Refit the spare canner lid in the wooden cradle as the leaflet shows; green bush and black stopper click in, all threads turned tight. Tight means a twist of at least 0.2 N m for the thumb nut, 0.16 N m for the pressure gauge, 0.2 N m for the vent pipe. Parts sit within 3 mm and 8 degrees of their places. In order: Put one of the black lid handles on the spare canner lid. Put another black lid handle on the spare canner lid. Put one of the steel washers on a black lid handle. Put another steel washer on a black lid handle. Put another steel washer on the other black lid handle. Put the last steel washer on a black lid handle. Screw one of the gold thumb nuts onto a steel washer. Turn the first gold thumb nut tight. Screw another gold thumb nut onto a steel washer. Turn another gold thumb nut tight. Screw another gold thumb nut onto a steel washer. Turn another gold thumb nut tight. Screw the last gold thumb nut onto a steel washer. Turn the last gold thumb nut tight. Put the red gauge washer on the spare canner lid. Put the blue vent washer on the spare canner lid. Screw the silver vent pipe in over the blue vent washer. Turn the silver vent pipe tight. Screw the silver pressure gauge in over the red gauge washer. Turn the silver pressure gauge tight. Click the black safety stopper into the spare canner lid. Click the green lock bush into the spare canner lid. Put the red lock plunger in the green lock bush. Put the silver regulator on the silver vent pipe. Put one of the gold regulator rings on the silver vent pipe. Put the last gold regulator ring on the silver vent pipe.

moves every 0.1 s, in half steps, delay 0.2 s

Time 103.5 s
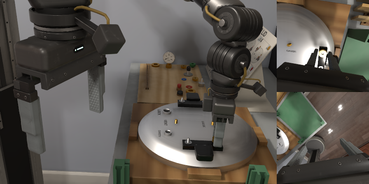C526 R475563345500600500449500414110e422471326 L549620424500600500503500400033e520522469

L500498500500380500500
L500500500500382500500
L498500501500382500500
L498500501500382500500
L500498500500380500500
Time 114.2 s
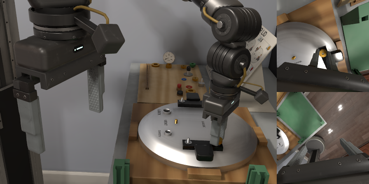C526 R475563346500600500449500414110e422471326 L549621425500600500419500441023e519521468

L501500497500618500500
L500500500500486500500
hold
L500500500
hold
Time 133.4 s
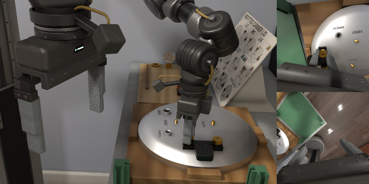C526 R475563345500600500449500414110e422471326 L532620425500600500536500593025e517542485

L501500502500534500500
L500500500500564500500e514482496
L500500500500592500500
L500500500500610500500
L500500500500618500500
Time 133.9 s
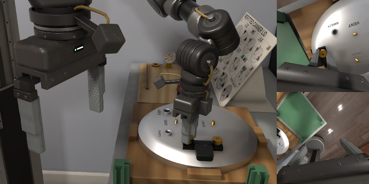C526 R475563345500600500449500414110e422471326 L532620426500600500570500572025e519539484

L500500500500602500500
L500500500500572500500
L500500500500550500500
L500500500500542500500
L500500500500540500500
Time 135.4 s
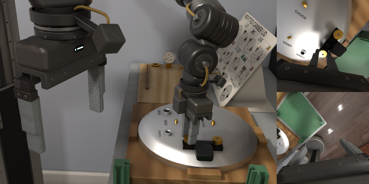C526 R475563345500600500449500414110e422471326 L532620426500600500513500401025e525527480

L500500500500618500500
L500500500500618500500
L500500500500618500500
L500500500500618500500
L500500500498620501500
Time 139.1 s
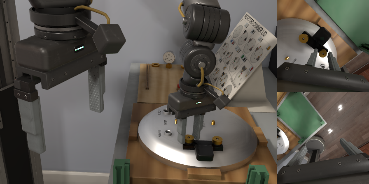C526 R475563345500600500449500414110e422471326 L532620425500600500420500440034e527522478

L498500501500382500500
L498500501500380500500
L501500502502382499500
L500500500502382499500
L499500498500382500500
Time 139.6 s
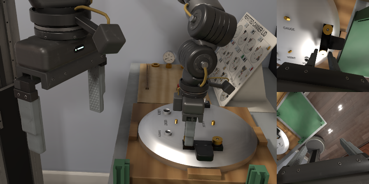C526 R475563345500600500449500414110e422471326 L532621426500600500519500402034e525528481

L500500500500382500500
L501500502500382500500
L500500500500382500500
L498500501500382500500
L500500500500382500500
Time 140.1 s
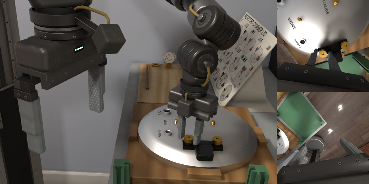C526 R475563345500600500449500414110e422471326 L532621426500600500594500465034e522534483

L498500501500382500500
L500500500502382499500
L500500500500382500500
L500500500500386500500
L498500501500404500500
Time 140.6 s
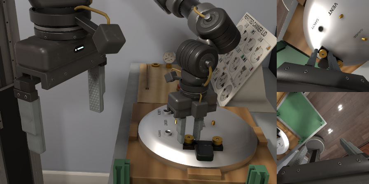C526 R475563345500600500449500414110e422471326 L532620425500600500579500562034e519539484

L498500501500430500481
L500500500500460500500
hold
L500500500
hold
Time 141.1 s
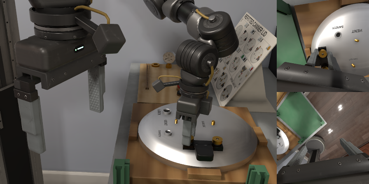C526 R475563345500600500449500414110e422471326 L532620425500600500537500593025e516541484

hold
L500500500500504500500
L500500500500522500500e509492499
L500500500500548500500
L500500500500580500500
L500500500500602500500
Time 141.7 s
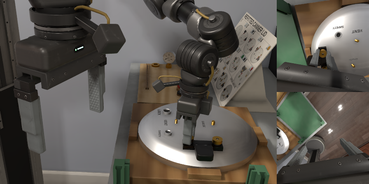C526 R475563345500600500449500414110e422472326 L532620425500600500546500589023e518540484

L500500500500614500500
L500500500500618500500
L500500500500620500500
L500500500500618500500
L500500500500618500500
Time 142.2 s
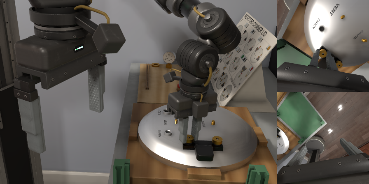C526 R475563345500600500449500414110e422472326 L532620426500600500600500509023e521536483

L500500500500618500500
L500500500500618500500
L500500500498618501500
L500500500498618501500
L500500500500618500500
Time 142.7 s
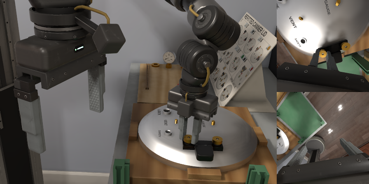C526 R475563345500600500449500414110e422472326 L532621426500600500568500426023e524531482

L500500500500618500500
L500500500500618500500
L500500500500616500500e510470489
L500500500500618500500
L500502500500618500500
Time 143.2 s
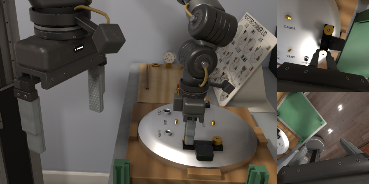C526 R475563345500600500449500414110e422471326 L532621425500600500473500404023e527525479

L500502500500620500500
L500502500500620500500
L500502500500618500500
L500502500500616500500
L500502500498618501500
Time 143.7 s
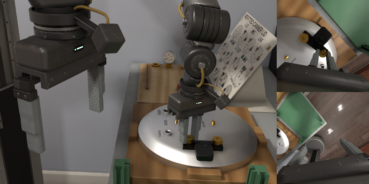C526 R475563345500600500449500414110e422471326 L532621425500600500404500473023e528518476

L500502500498618501500
L500502500500614500500
L500502500500596500500
L500502500500570500500
L500500500500540500500
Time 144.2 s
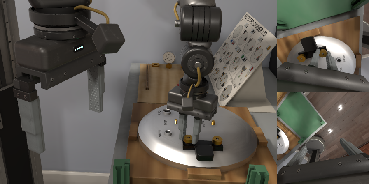C526 R475563345500600500449500414110e422471326 L532621425500600500430500571023e528511472

hold
hold
hold
L500500500500500500510
hold
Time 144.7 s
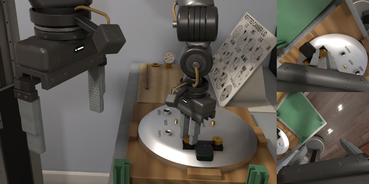C526 R475563345500600500449500414110e422471326 L532621425500600500444500583023e528510471

hold
L500500500
L500500500500494500500
L500500500500476500500
L500500500500450500500
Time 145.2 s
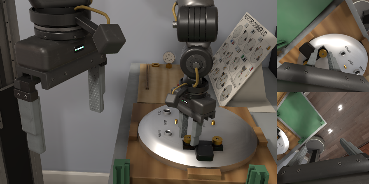C526 R475563345500600500449500414110e422471326 L531621425500600500441500581033e528510471

L501500502500418500500
L501500502500394500500
L501500502500382500500
L498500501500378500500
L500500500500376500500
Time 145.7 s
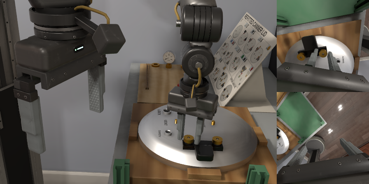C526 R475563345500600500449500414110e422471326 L532621425500600500403500525033e529515475

L500500500500376500500
L500500500500378500500
L500500500502378499500
L500500500502378499500
L498500501500378500500
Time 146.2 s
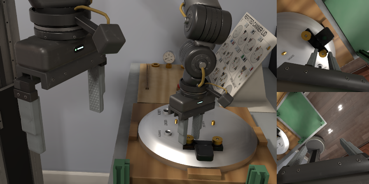C526 R475563345500600500449500414110e422471326 L532621425500600500440500420033e527522479

L500500500500380500500
L500500500500380500500
L500500500500378500500
L498500501500378500500
L498502501500376500500
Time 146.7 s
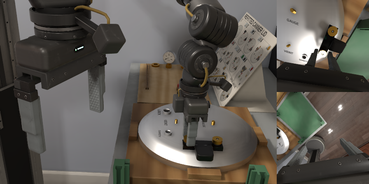C526 R475563345500600500449500414110e422471326 L532620425500600500529500404033e525529481

L500500500500378500500
L500500500500378500500
L500500500500378500500
L500500500500378500500
L498500501501382502500
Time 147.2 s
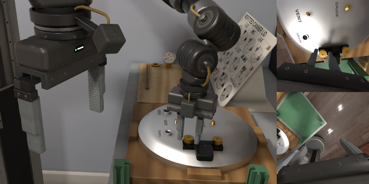C526 R475563345500600500449500414110e422471326 L532621425500600500598500479033e522535483

L500500500500400500500
L500500500500426500481
L500500500500460500500
L498500501500484500500
L500500500
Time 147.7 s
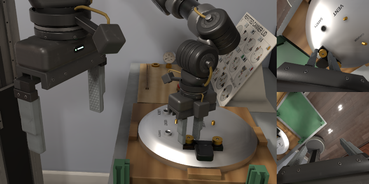C526 R475563345500600500449500414110e422471326 L532621425500600500585500552026e519539484

hold
hold
L500500500500504500500
L500500500500524500500
L500500500500550500500
L500500500500582500500e515480493
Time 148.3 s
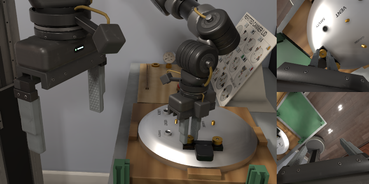C526 R475563345500600500449500414110e422471326 L532621426500600500588500547023e519538484

L500500500500602500500
L500500500500590500500
L500500500500562500500
L500500500500544500500
L500500500500542500500
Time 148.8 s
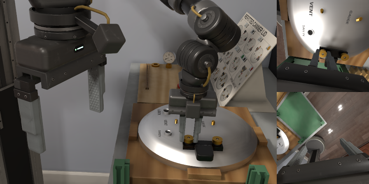C526 R475563345500600500449500414110e422472326 L532621426500600500598500481023e522534483

L500500500500540500500
L500500500500546500500
L500500500500572500500
L500500500500602500500
L500500500500618500500
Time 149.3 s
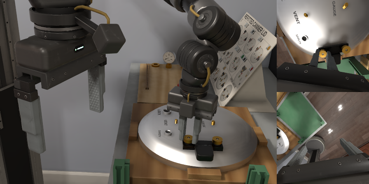C526 R475563345500600500449500414110e422471326 L532621426500600500576500435023e523532482

L500500500500622500500
L500500500500622500500
L500500500500622500500
L500500500500624500500
L500500500500624500500
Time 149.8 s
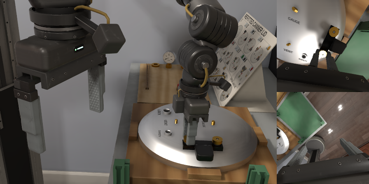C526 R475563345500600500449500414110e422471326 L532621425500600500492500400023e526527480

L500500500500624500500
L500500500500622500500
L500500500500622500500
L500500500500616500500
L500500500500590500500
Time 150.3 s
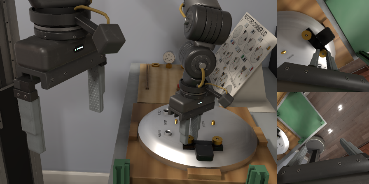C526 R475563345500600500449500414110e422471326 L532621425500600500405500468023e528520477

L500500500500496500500
hold
hold
hold
hold
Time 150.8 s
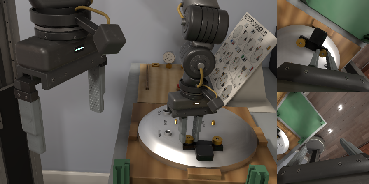C526 R475563345500600500449500414110e422471326 L532621425500600500403500476023e528519477

L500500500500512500500
L500500500498526501500
L500500500498536501500
L500500500500538500500
L500500500500538500500
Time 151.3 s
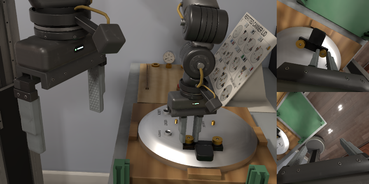C526 R475563345500600500449500414110e422471326 L532621425500600500401500490023e528518476

L500500500500536500500
L500500500500524500500
hold
hold
L500500500500502500511
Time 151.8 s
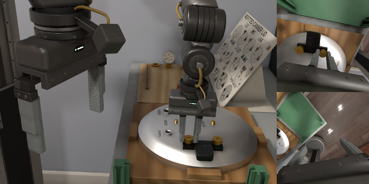C526 R475563345500600500449500414110e422471326 L532621425500600500401500512023e528517476

hold
hold
hold
L501496502
L501486502
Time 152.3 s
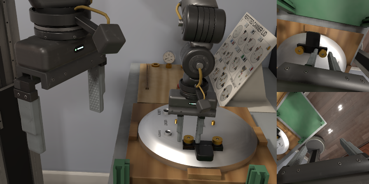C526 R475563345500600500449500414110e422471326 L532621425500600500401500513034e528517475

L502476503500498500500
L503470517500494500500
L506468536500490500500
L513476567500484500500
L518488595500480500503
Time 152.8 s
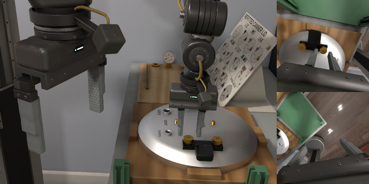C526 R475563345500600500449500414110e422471326 L533614430500600500400500508034e533513480

L522498620501476502500
L524500633499474503500
L527500640500474500500
L526500643500472500500
L524500640501472502500
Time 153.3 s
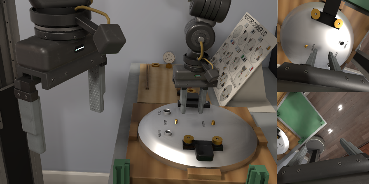C526 R475563345500600500449500414110e422472326 L538614457500600500401500489037e545512509

L525502642501472502500
L526502639500472500500
L525502642500472500500e490482630
L526504643500472500500e482478625
L526506643500472500500
